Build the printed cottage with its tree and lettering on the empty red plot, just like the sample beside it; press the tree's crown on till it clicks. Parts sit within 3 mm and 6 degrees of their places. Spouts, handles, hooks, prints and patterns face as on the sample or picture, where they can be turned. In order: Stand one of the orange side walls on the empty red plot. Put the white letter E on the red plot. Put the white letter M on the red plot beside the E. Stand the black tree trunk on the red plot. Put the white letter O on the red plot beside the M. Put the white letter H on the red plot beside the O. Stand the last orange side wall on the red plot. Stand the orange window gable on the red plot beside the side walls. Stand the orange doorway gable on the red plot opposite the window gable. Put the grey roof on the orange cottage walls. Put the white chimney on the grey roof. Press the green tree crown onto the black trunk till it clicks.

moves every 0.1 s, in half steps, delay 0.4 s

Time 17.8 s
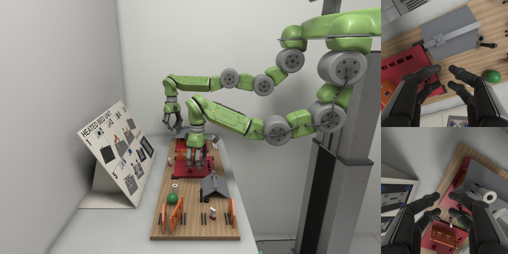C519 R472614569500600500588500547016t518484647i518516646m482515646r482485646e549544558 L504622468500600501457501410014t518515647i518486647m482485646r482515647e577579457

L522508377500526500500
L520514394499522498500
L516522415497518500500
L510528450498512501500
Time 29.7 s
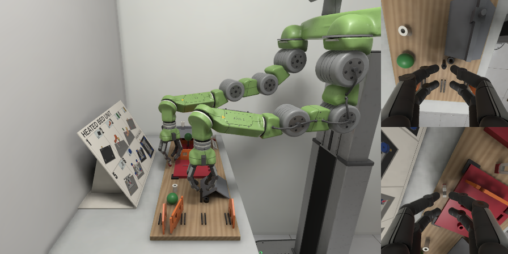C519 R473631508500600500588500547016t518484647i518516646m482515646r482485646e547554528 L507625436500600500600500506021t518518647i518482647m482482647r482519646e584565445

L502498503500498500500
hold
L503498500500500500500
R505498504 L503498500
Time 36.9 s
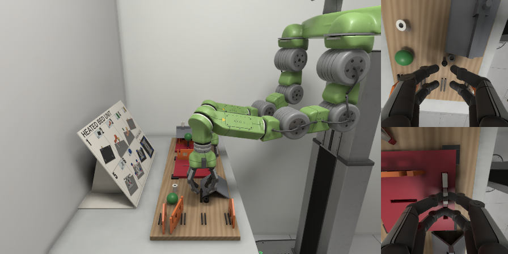C519 R519636507502600500600498498001t518494646i518511646m482505645r482495645e588582535 L507626435500600500600500506021t518518647i518482647m482482647r482519646e583568445

R501506502t500499500i500500501m500501500r500499500 L500532507
Rt500499500i500501500m500501500r500499500 L500530503
Rt500498500i500501500m500501500r500499500 L500528500
Rt500498499i500502499m500502499r500498499 L503526500t500497500i500503500m500503500r500498500
R503496500t500494500i500505500m500506500r500494500 L503518500t500495500i500505500m500505500r500496500
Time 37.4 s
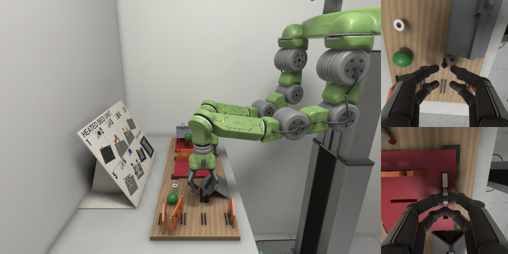C519 R519636507502600500600498498002t518493646i518511647m482505645r482495645e588582535 L507628436500600500600500506021t518518647i518482647m482482647r482519646e583569445

R504490502t500494500i500506499m500507500r500493500 L504508502t500495500r500496500
R504478502t500495501i500503500m500506501r500494501 Lt500495500i500505500m500505500r500495500
R502466503i500499500m500504501r500496501 Lt500495500i500505500m500505500r500495500
R496452508500496500500 L503500500t500495500i500505500m500505500r500495500
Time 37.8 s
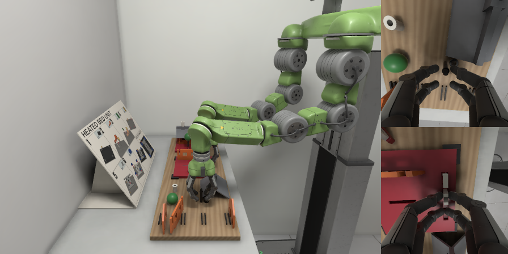C519 R518637507503600500600497498007t518491646i518514647m482508645r482492645e588582535 L506635436500600500600500506020t518518647i518482647m482482647r482518646e583571445

R491446517500490500500 Lt501500500i500501500m500505500r500495500
R483452533500484500500 Lt500500499m500505500r500495500
R475464549500478500500 Li500500499m500505500r500495500
R466474561500470503500 Lr500495500
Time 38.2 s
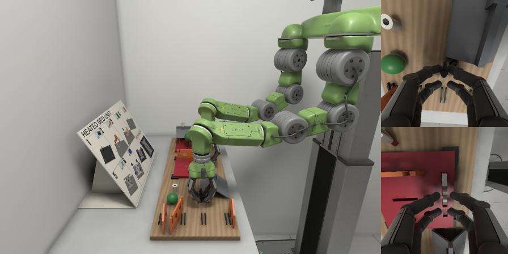C519 R519634507503600500600497498017t518485646i518518646m482514646r482486646e588581536 L506636436500600500600500506009t518512647i518487647m482487647r482514646e583572445

R461480567500466503500 L502496503t500496499i500507498m500505498r500496498
R453484581501460502500 L500482510t500492497i500513495m500510494r500491495
R448484593501456502500e461466528 L497468522t500489496i500517493m500515492r500486492e495494504
R449488592500456503500 L491466554r500487493
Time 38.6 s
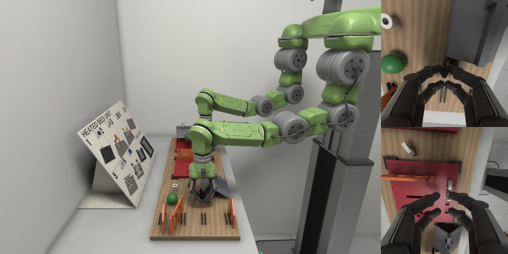C519 R516624512502600500600498506016t518484647i518516647m482515646r482485646e586575537 L506636436500600500600500506008t518512647i518488647m482493647r482508647e583572445

R455492580500460503500 L484470585
R470504556501472502500 L480478609
R483512533501484502500 L478482617t500490495
R495512514 L478486620
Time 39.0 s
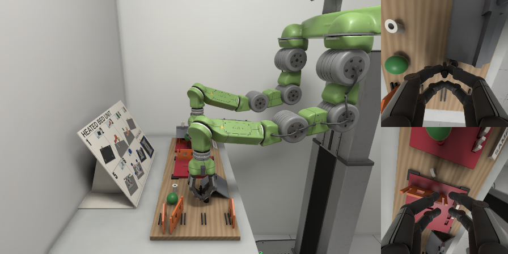C519 R505620530502600500593499536016t518484647i518516647m482515646r482485646e579570542 L506633438500600500600500506005t518510646i518489646m482495646r482506646e583571446

R502502503501498502500 L478486617
R503498498 L481488610
R503498498 L484494598
L488502570
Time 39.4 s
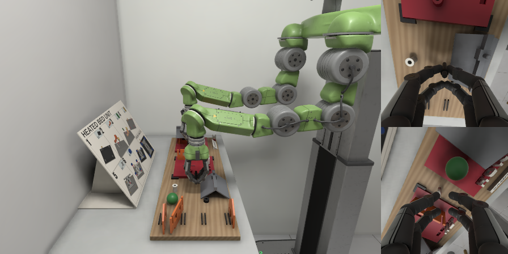C519 R497621542501600500583499555016t518484647i518516647m482515646r482485646e574567546 L502628458500600499600500506005t518510646i518489646m482495646r482506646e579568453

L493510543
L499510518
hold
hold
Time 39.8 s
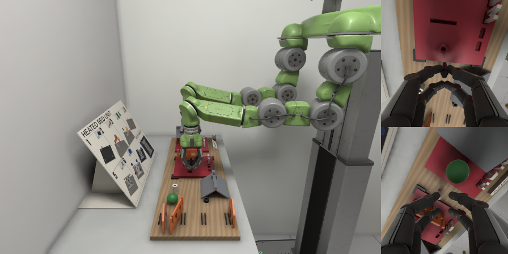C519 R497621543500600500583499556016t518484647i518516647m482515646r482485646e574567546 L497626482500600499600500506005t518510646i518489646m482495646r482506646e572563462

hold
hold
hold
hold
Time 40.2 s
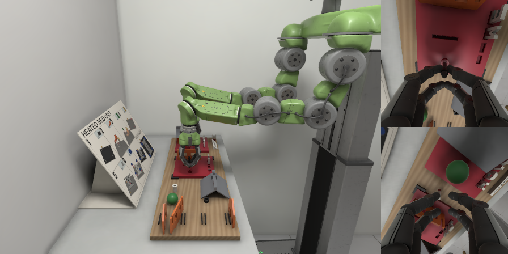C519 R497621543500600500583499556016t518484647i518516647m482515646r482485646e574567546 L496628488500600499600500506005t518510646i518489646m482495646r482506646e570562465

hold
hold
L503498500
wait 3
L503502498
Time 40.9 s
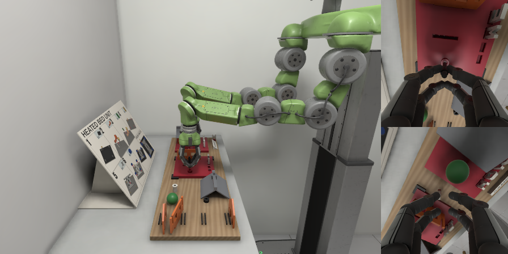C519 R497621543500600500583499556016t518484647i518516647m482515646r482485646e574567546 L496628488500600500600500506005t518510646i518489646m482495646r482506646e570562465

L503506498
L505508496500500503500
L503510498
L504512499
L503510500
L503510500i499515494
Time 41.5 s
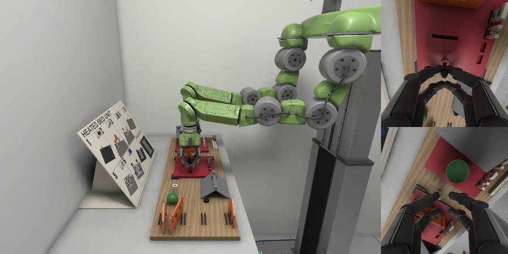C519 R497621543500600500583499556016t518484647i518516647m482515646r482485646e574567546 L496629488500600500600500506005t518510646i518489646m482495646r482506646e570563465

L502510499i499515494
L502512499i499515493
L503512498i499515493
L504510499i499515493
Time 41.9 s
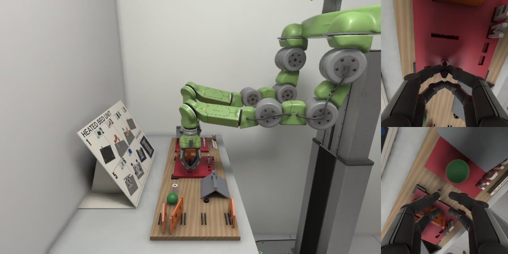C519 R497621543500600500583500556016t518484647i518516647m482515646r482485646e574567546 L496631487499600500600501506005t518510646i518489646m482495646r482506646e571564465

Li499515494
L503506498i498515494
L503506498i498515494
Li498515494
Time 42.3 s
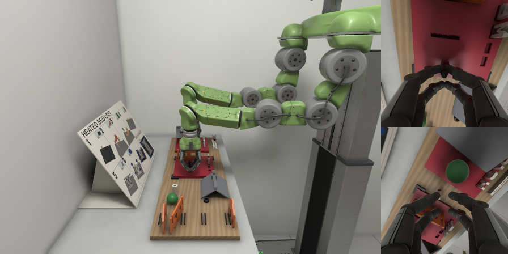C519 R497621543500600500583500556016t518484647i518516647m482515646r482485646e574567546 L496633487499600500600501506004t518510646i518490646m482495646r482506646e571565465

Li498515494
Li498515494
Li498515494
Li498515494
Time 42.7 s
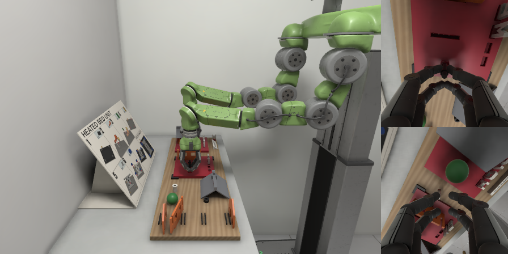C519 R497621543500600500583500556016t518484647i518516647m482515646r482485646e574567546 L496633487499600500600501506004t518510646i518490646m482495646r482506646e571565465

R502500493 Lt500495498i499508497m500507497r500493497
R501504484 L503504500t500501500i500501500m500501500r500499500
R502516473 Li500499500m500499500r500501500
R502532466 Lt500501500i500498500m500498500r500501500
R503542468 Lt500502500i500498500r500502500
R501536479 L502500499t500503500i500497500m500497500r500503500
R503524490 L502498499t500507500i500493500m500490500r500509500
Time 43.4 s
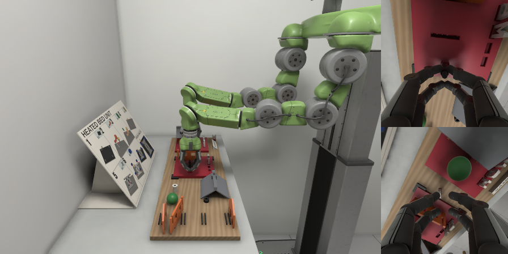C519 R497622541500600500583499556016t518484647i518516647m482515646r482485646e574567545 L496633488499600500600501506007t518512646i518489646m482494647r482507646e571565465

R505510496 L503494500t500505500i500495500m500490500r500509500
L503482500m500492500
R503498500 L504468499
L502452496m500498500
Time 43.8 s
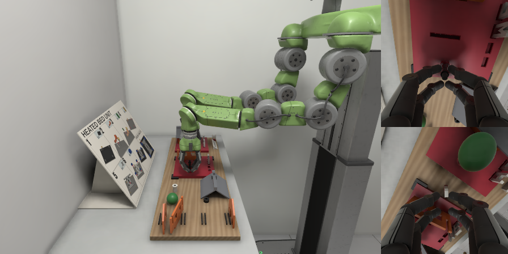C519 R497630535501600501583499556016t518484647i518516647m482515646r482485646e574571543 L496634487499600500600501506012t518514646i518486646m482492646r482510646e571565465

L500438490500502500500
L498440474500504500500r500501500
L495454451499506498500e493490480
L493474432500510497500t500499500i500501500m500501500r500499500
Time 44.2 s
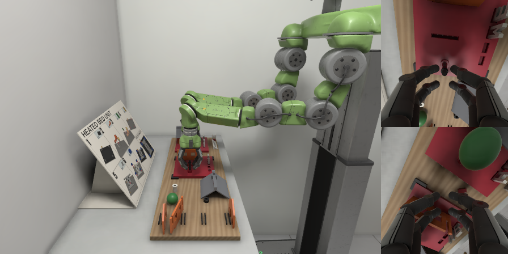C519 R497631535500600500583499556016t518484647i518516647m482515646r482485646e574572543 L496631488499600500600501506021t518518646i518482646m482483646r482518646e571564465

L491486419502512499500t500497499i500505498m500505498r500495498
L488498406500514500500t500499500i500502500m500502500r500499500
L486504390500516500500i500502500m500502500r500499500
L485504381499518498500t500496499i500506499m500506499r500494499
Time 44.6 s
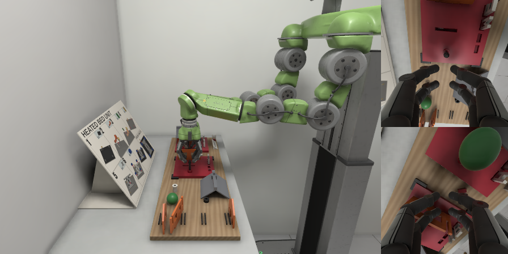C519 R497631535500600500583500556016t518484647i518516647m482515646r482485646e574572543 L495619480499600500600501503021t518518646i518482646m482482646r482519646e571560463

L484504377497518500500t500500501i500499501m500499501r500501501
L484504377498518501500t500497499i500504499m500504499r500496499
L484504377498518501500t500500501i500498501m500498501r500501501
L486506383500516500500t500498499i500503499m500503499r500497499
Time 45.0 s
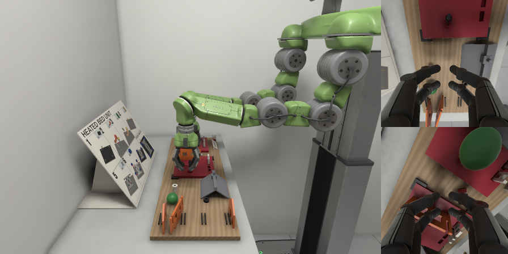C519 R497631535500600500583500556016t518484647i518516647m482515646r482485646e574572543 L492619460500600501600500492016t518517646i518485646m482485646r482516646e570561455

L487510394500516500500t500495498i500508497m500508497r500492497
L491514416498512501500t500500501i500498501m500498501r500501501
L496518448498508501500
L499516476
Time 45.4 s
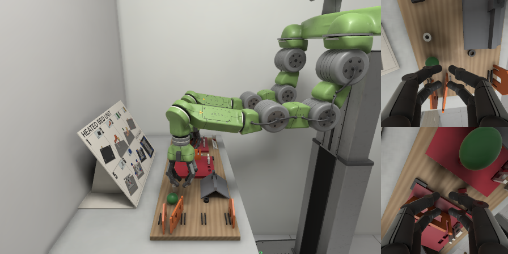C519 R497631535500600500583500556016t518484647i518516647m482515646r482485646e574572543 L488620434500600500598500479012t518515646i518487646m482487646r482514646e566561444

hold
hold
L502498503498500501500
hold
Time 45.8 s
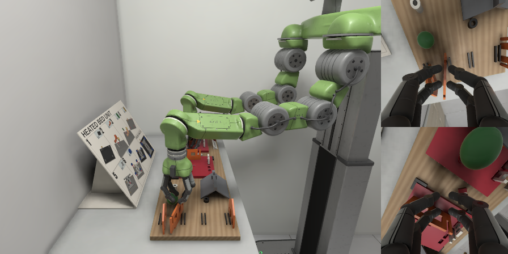C519 R497631535500600500583499556016t518484647i518516647m482515646r482485646e574572543 L486623419500600501596500471010t518514646i518488646m482488646r482512646e562561436

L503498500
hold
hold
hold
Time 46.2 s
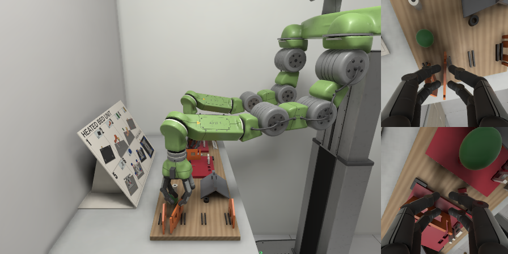C519 R497631535500600500583499556016t518484647i518516647m482515646r482485646e574572543 L486625418500600500596500471013t518515647i518485647m482485647r482514647e561561435

R508496507504496505500t500494500i500505500m500506500r500494500
R515492513510494510500t500493500i500507500m500508500r500492500
R526498521521488517500i500506500
R533508527528484524500
R537518532532484526500
R533520530530486523500
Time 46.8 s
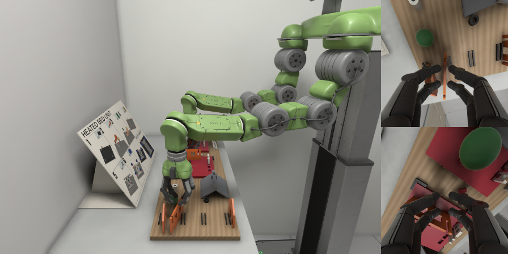C519 R498630535499600501582500557018t518483647i518517647m482516646r482484646e575573543 L486625418500600500596500471013t518515647i518485647m482485647r482514647e562561435

R523524520522488516500
R511524512513494507500
R505518506505498504500
hold
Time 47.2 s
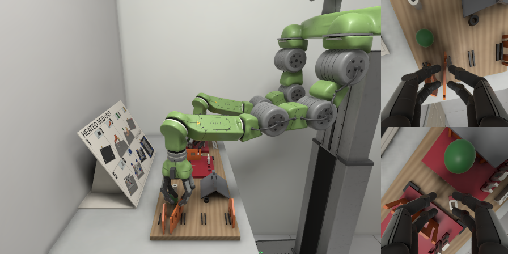C519 R503632541483597518576501565029t518477647i518523647m482523646r482477646e590579543 L486625418500600500596500471013t518515647i518485647m482485647r482514647e561561435

R503500500500500500500
hold
hold
hold
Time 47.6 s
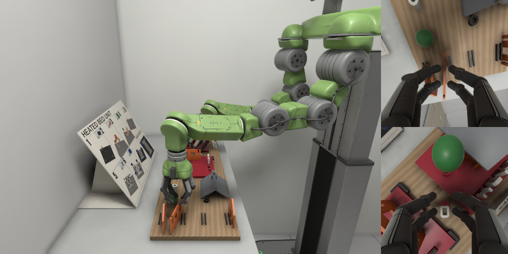C519 R506636544475593528573499569029t518477647i518523647m482523646r482477646e597583543 L486625418500600500596500471013t518515647i518485647m482485647r482514647e561561435

hold
hold
R501508502
R502514503
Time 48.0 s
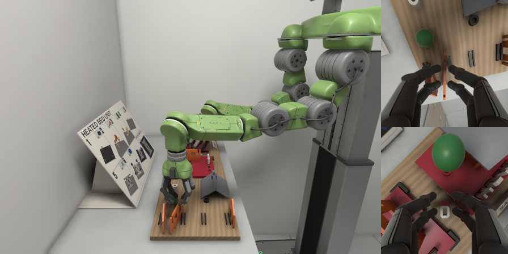C519 R506636544475593528573499569029t518477647i518523647m482523646r482477646e597583543 L486625418500600500596500471013t518515647i518485647m482485647r482514647e561561435

R502518503
R501516502
hold
R503502500
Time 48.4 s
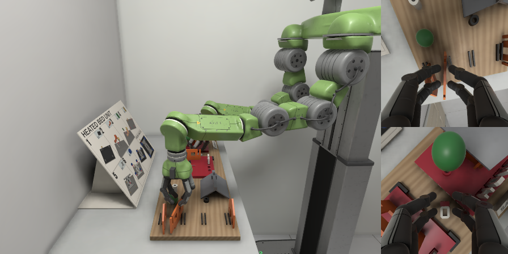C519 R506637544475593528573499569029t518477647i518523647m482523646r482477646e597583543 L486625418500600500596500471013t518515647i518485647m482485647r482514647e561561435

hold
hold
hold
Rr500501501
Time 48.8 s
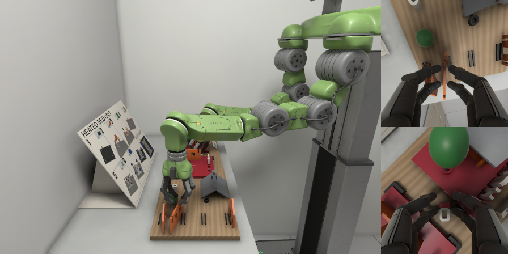C519 R506640545475593528573499569029t518477647i518523647m482523646r482477646e597584543 L486625418500600500596500471013t518515647i518485647m482485647r482514647e561561435

hold
R501502502
hold
Rt500505500i500495500m500496500r500506500
R504502502
Rt500505500i500495500
Rt500505500i500495500m500496500r500507499
Rt500505500i500495500m500496500r500507499
Rt500505500i500495500m500496500r500507499
Rt500505500i500495500m500496500r500507499
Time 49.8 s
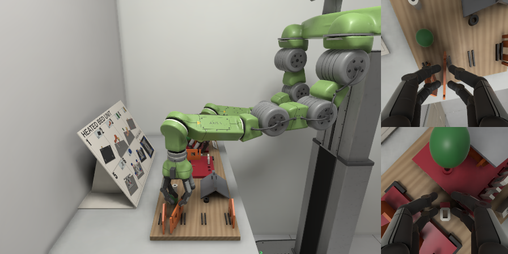C519 R505640544474593527573500569023t518481647i518520647m482521646r482479647e597584543 L486625418500600500596500471013t518515647i518485647m482485647r482514647e561561435

Rt500505500i500495500m500501500r500502499
Rt500505500i500495500m500501500
Rt500505500i500494500
R502502503t500504500i500494500
